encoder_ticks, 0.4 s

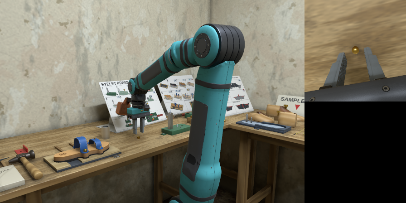R joints 33 -14 126 0 68 -13, 418 -234 39, 0 0 -100, 34 94 0, 32. Camera -189 782 386, 46 -87 -17, -89 -46 0
2425,1889,3483,2047,2818,1897,32

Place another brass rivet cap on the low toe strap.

2426,1898,3507,2048,2784,1896,32
